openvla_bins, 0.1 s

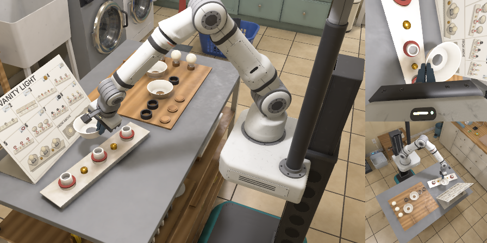R -291 31 1317, -33 55 77, -74 -66 15, 2. Base. Camera 1015, 2 -77 -64

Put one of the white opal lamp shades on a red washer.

123 139 114 128 125 124 0 128 128 128
